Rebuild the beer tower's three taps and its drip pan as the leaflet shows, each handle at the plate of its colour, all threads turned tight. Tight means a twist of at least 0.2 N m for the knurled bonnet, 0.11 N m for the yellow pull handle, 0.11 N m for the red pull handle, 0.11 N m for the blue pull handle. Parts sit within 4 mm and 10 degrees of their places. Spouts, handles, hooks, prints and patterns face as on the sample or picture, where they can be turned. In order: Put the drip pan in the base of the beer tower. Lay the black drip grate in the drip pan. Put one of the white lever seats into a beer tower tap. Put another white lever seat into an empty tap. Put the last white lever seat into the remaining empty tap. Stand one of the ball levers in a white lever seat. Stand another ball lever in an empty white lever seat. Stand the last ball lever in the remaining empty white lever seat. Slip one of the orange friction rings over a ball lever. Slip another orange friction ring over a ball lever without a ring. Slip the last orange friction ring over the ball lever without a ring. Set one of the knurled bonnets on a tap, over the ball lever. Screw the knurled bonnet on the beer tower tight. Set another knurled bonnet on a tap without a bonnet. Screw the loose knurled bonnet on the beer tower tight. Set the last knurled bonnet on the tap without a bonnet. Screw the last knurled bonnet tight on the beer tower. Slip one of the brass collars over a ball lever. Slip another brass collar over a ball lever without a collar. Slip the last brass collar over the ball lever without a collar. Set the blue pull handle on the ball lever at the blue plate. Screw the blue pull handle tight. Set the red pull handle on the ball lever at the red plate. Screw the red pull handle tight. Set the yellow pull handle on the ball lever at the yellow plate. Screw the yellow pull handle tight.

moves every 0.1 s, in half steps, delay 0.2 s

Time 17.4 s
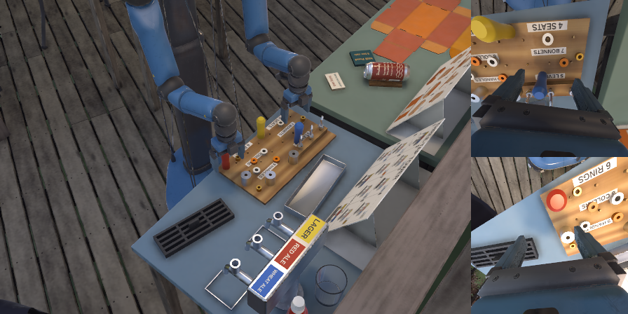C549 R490805508500600500584500555094e440769566 L554805564500600500584500555094e521771633

hold
R500494500 L500494500
R500480500e500482500 L500480500e500482500
R500468500e499464502 L500468500e499464502
R500466500e499460502 L500466500e499460502
R499476502e499474502 L499476502e499474502
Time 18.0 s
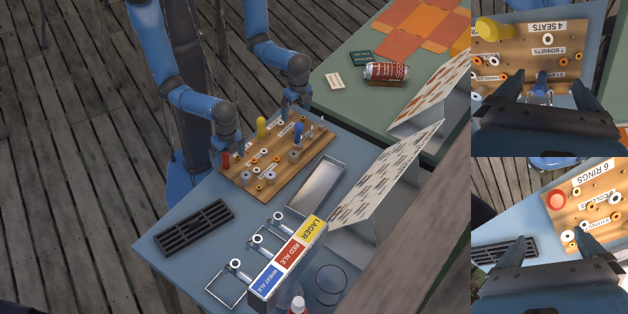C549 R490802508500600500584500555094e441767566 L554802564500600500584500555094e521770632

hold
hold
R500500500
R500498500 L500498500
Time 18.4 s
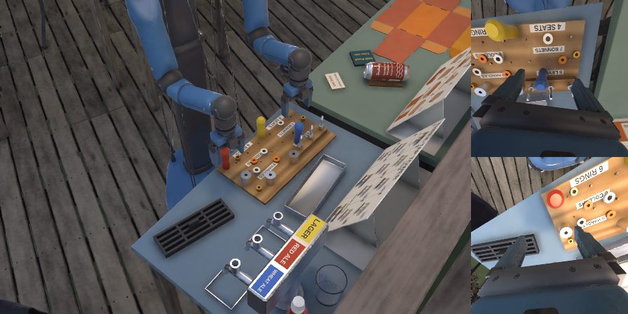C549 R490798508500600500584500555094e440761566 L554798564500600500584500555094e521764633

hold
B500499500
B501495500
B503488500
B506479500
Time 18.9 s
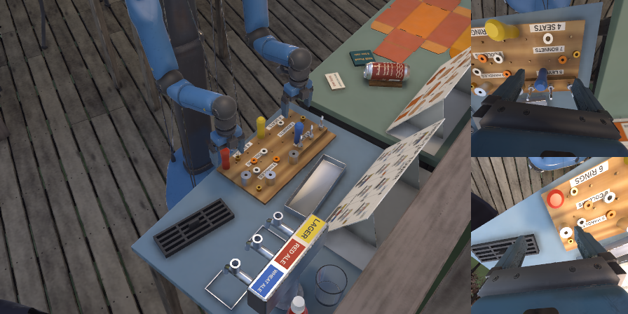C549 R490798508500600500584500555094e440761566 L554798564500600500584500555094e520764633

B508471500
B510464499
B511458499
B513453499
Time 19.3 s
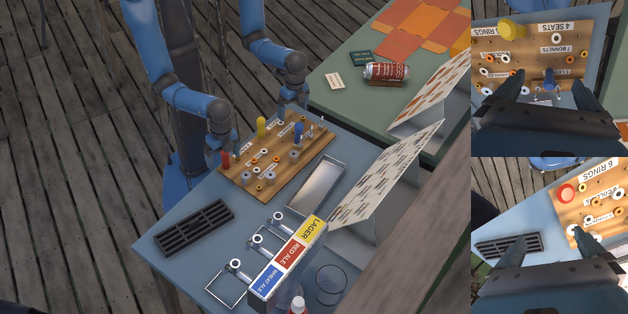C549 R485797502500600499584501555094e435761560 L548798558500600499584500555094e515764626

B514448500
B516443500
B517439499
B517436499
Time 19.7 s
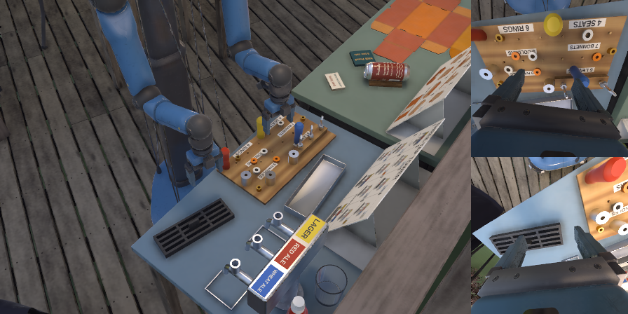C549 R470798486500600500584500555094e420761544 L534798541500600500584500554094e501764610

B517434499
B518433499
B519433499
B518433499
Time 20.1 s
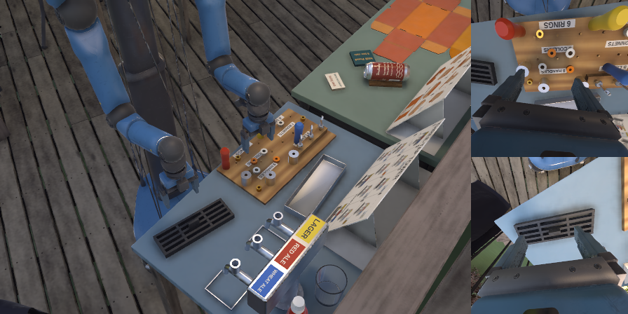C549 R451798464500600500584500554094e401761523 L514798519500600500584500554094e481764588

B517435499
B517437499
B516441499
B515445500
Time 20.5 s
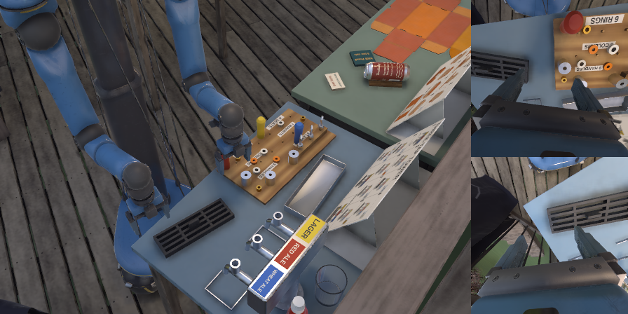C549 R429798441500600500584500554094e380761500 L493798496500600500584500554094e461764565

B514450500
B512455499
B510462499
B509469500
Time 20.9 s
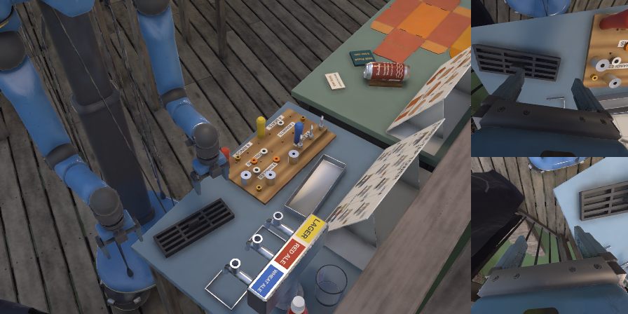C549 R414798423500600500584500554094e363761481 L477798479500600500584500554094e444764546

B507476500
B505483500
B502491500
hold
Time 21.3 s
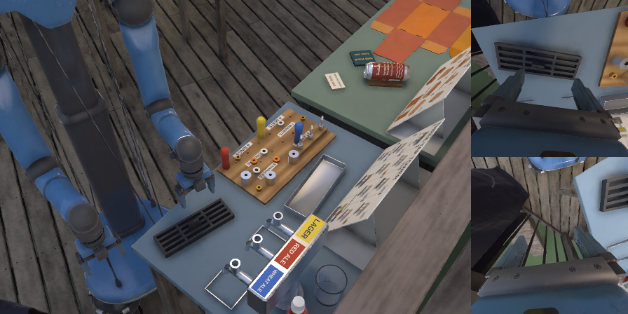C549 R402798410500600500584500554094e353761470 L465798465500600500584500554094e434764535

hold
hold
hold
hold
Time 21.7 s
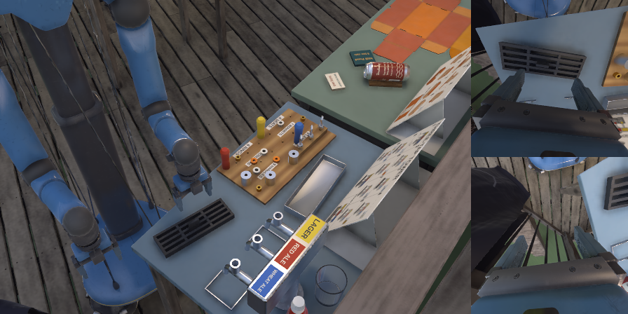C549 R400798409500600500584500554094e351761468 L464798464500600500584500554094e432764533

hold
L518502499498498499460
L543506502495496498460
L572514506492494494460
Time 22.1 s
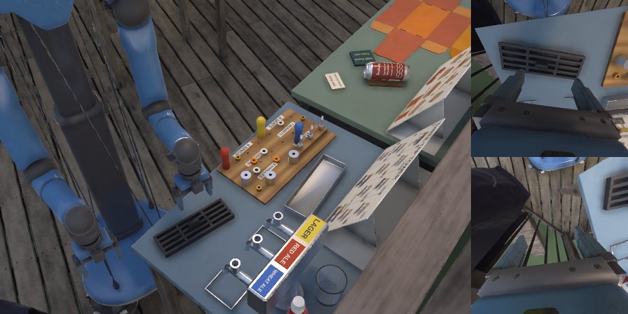C549 R400798409500600500584500554094e351761468 L464798464500600500584500554094e432764533

L593520507488492492500
L604524507485488489460
L607526506482486486460
L608526504479484484461
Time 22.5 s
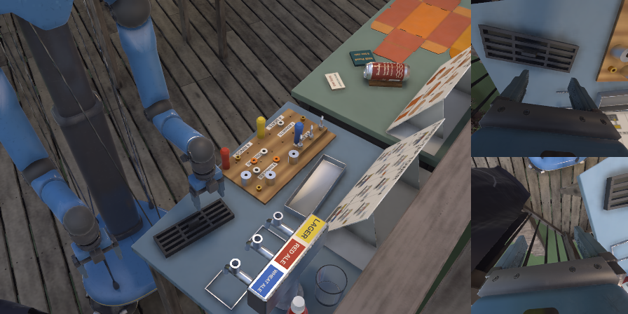C549 R400798409500600500584500554094e351761468 L476800465503600495582500557079e434764533

L609526505478482481500
L611526506480482480500
L611526506482480481500
L609528505485482480500
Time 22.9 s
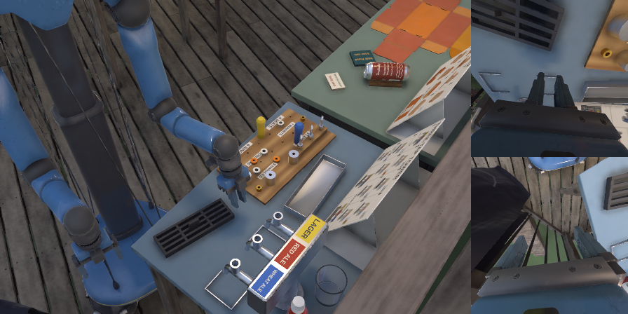C549 R400798409500600500584500554094e351761468 L502807466516597481575501567018e437763534

L609528505487484481500
L607528506488486484500
L599528505491488487500
L578522502493490490500
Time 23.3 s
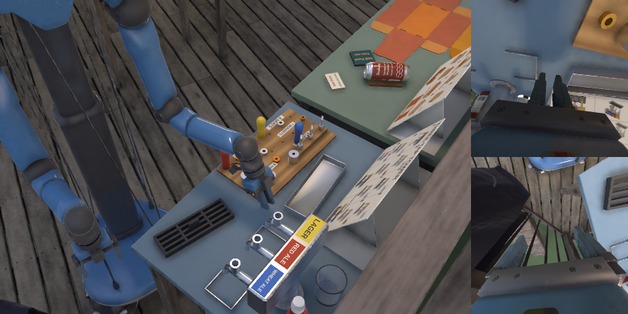C549 R400798409500600500584500554094e351761468 L526813468531591473565500576018e444762531

L555516500496494494500
L528508502
L509500500499500497500
hold
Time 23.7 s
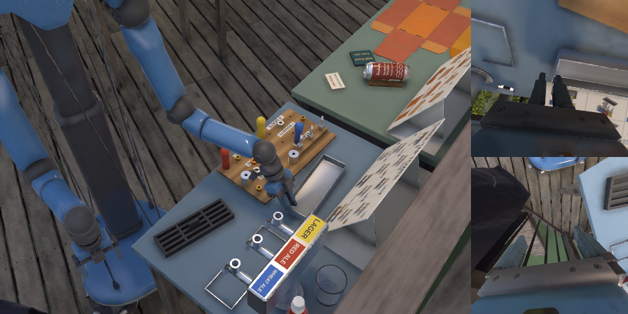C549 R400798409500600500584500554094e351761468 L544819469539587471560500580018e453759528

hold
L502524505500498500500
L507548510
L506546507
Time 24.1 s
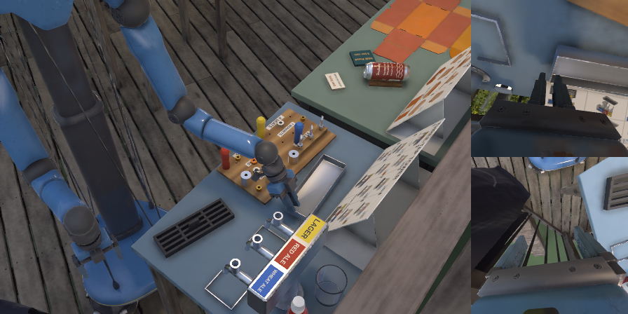C549 R400798409500600500584500554094e351761468 L545819469540587470560500580018e454759528

L504528502
L500512500
hold
hold
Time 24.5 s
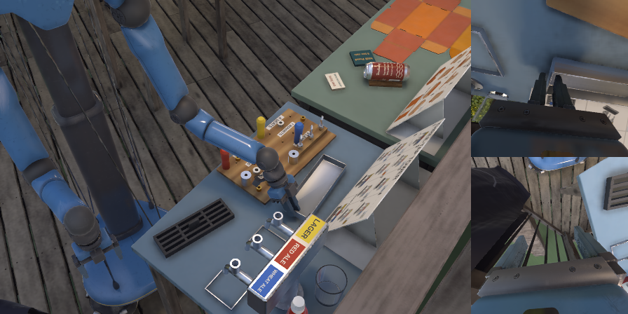C549 R401798409500600500584500554094e351761468 L546828470540587471559500581018e456758527

L500500500500500500482
hold
hold
hold
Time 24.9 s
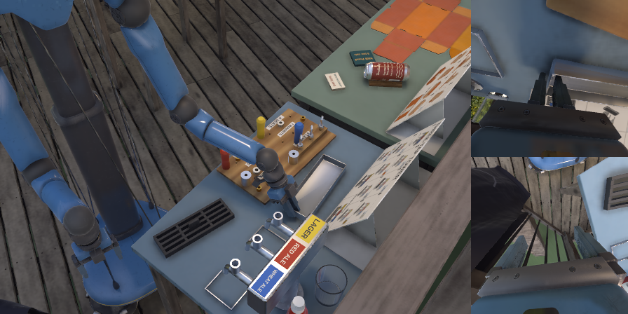C549 R400798409500600500584500554094e351761468 L546828470540587471559500581018e456758527

L499498502
hold
L500492500
L500482500
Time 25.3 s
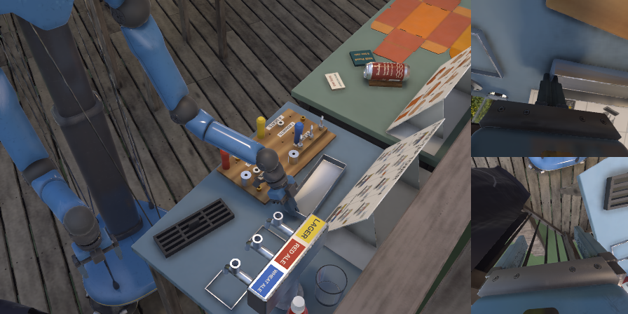C549 R400798409500600500584500554094e351761468 L546828470540587471559500581003e456758527

L496474498
L488468492
L474464484
L458464472
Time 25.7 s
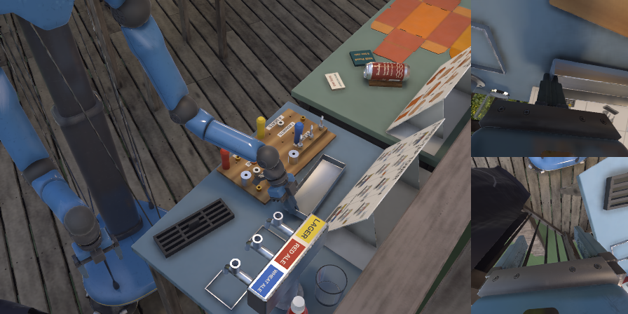C549 R401798409500600500584500554094e351762468 L545825469539587469559502581003e455759527

L442472459
L435478449503504497500
L433484444
L433488439502504496500
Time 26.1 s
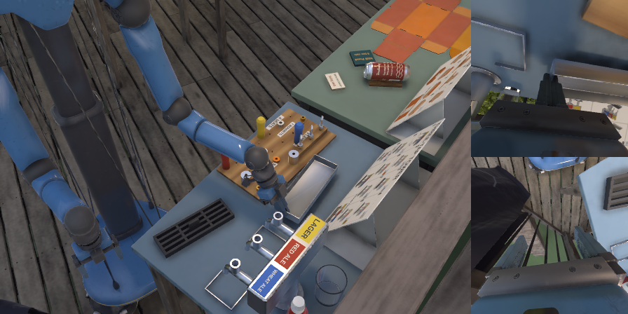C549 R400798409500600500584500554094e351761468 L535819462539587470559501581003e449760528

L433492439
L435492440
L436492438503504497500
L436494436
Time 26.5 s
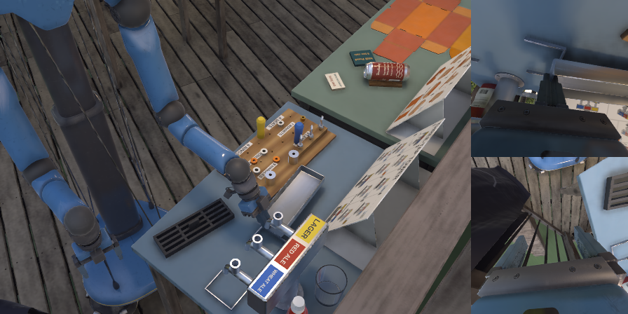C549 R401798409500600500584500554094e351761468 L521817449539587469560501580003e444761526

L439496435501504498500
L439500435501504498500
L442500434502504496500
L443500433503504497500
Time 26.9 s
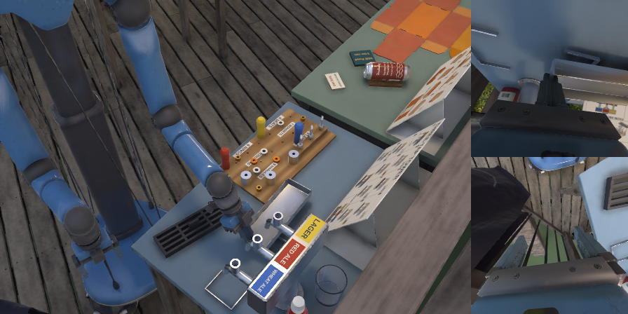C549 R400798409500600500584500554094e351761468 L508817436538587469561501579003e442760521

L445504432503504497500
L446506430
L450510430
L453512429
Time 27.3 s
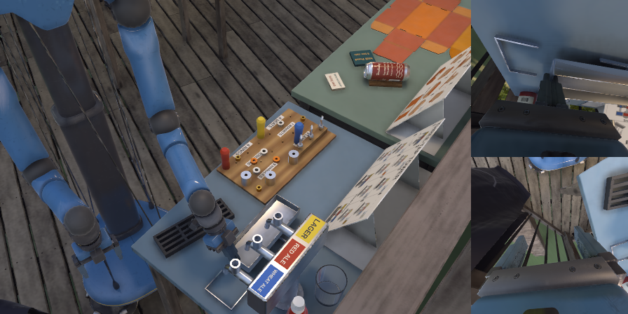C549 R400798409500600500584500554094e351761468 L494818419538587468563501577003e441758512

L458512433503502497500
L465510441
L476508456
L485504474
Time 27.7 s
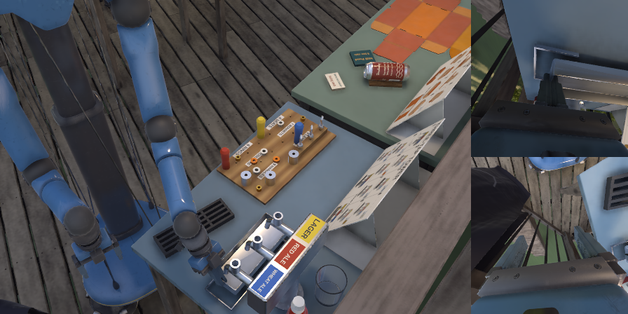C549 R400798409500600500584500554094e351761468 L485821405537587467564502577003e441751498

L491500487
L495498496
hold
hold
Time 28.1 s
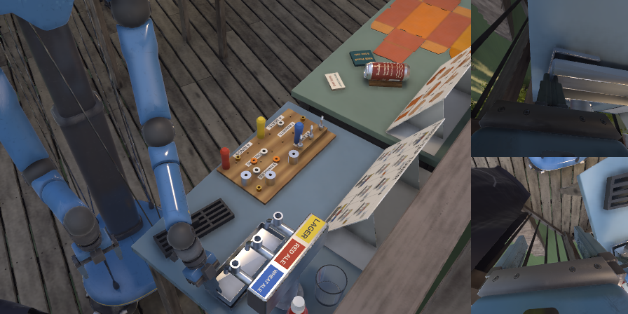C549 R400798409500600500584500554094e351761468 L481823397537587467564502577003e441745489

L501496503504500495500
hold
L499498502505500494500
L498502504506500492500
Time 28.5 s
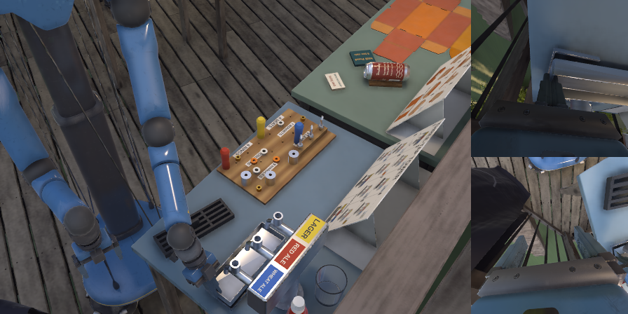C549 R400798409500600500584500554094e351761468 L482824397538587468564501577003e441744489

L498504504508500493500
L499506502
L499508502
L498508499504500495500
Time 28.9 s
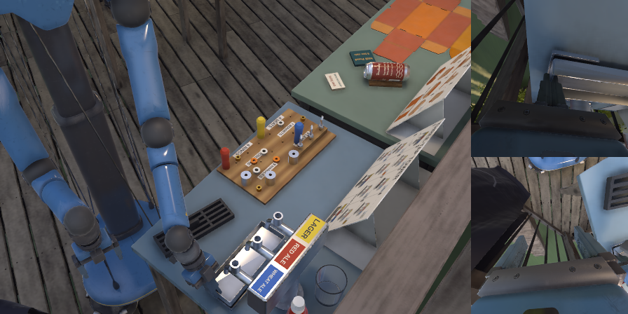C549 R400798409500600500584500554094e351761468 L482825397540587470564497577003e441743487

L497510501503500497500
L497512501501500498500
L498514504500500500500
L500514504500500500500
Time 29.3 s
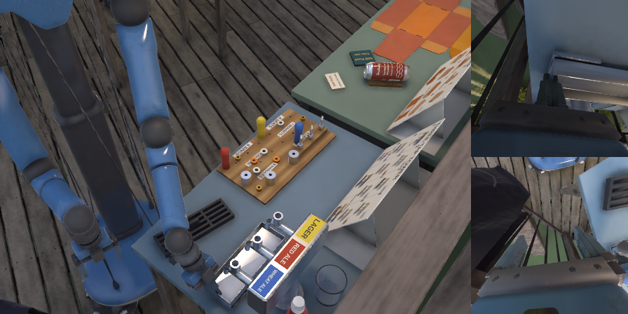C549 R400798409500600500584500554094e351761468 L481826397540587470564496577003e441740483

L501516507
hold
hold
hold
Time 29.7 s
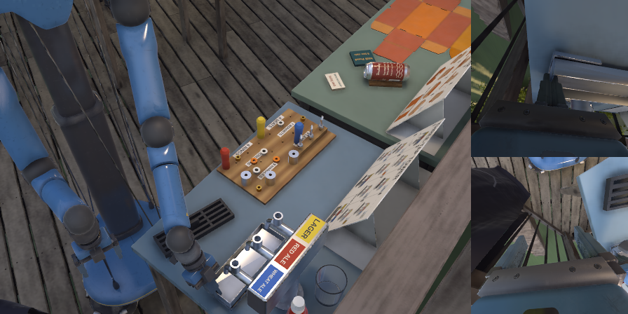C549 R400798409500600500584500554094e351761468 L481826397539587469564499577003e441741485

L500506504
L500496504
L501488503503500499500
L501480503
L500482504
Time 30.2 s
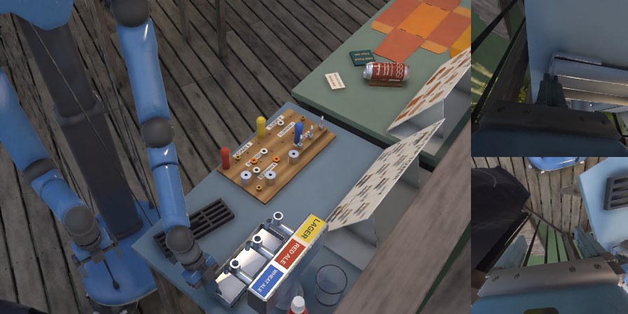C549 R400798409500600500584500554094e351762468 L481826397539587469564499577003e441743487

L498488504502500496500
hold
hold
hold
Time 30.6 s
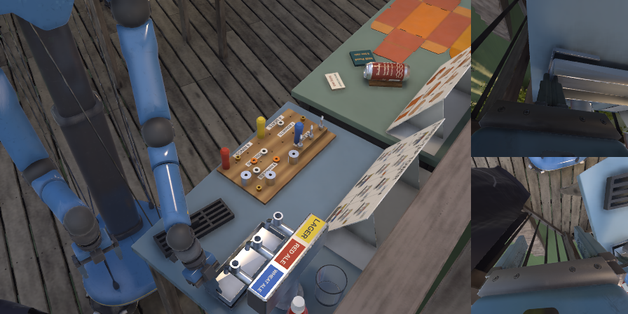C549 R400798409500600500584500554094e351762468 L482823397538587468564500577003e441744488

hold
L500496504
hold
L500496504
